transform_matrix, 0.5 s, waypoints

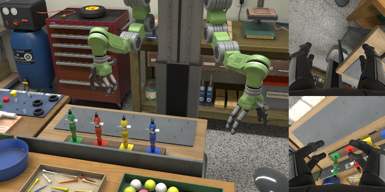R 461 -267 207, 0 0 -100, 47 88 0, 60, tips 19 -38 138, 18 38 139, -18 38 139, -18 -38 138. L 538 366 162, 0 0 -100, 53 -85 -1, 126, tips 18 74 147, 18 -74 147, -18 -74 147, -18 74 147. Base. Camera 1589 222 871, -84 -22 -50, -24 97 -2
right matrix: -0.882 0.471 0.001 0.461 0.471 0.882 -0.002 -0.267 -0.002 -0.001 -1.000 0.207; gripper: 0.060; thumb: 0.019 -0.038 0.138; index: 0.018 0.038 0.139; middle: -0.018 0.038 0.139; ring: -0.018 -0.038 0.138
left matrix: 0.847 0.532 -0.003 0.538 0.532 -0.847 0.005 0.366 0.000 -0.006 -1.000 0.162; gripper: 0.126; thumb: 0.018 0.074 0.147; index: 0.018 -0.074 0.147; middle: -0.018 -0.074 0.147; ring: -0.018 0.074 0.147
base: 0.000 0.000 0.000

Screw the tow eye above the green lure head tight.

right matrix: -0.881 0.473 -0.002 0.461 0.473 0.881 0.000 -0.267 0.002 -0.001 -1.000 0.205; thumb: 0.019 -0.037 0.139
left matrix: 0.847 0.532 -0.003 0.538 0.532 -0.847 0.004 0.366 -0.001 -0.005 -1.000 0.162
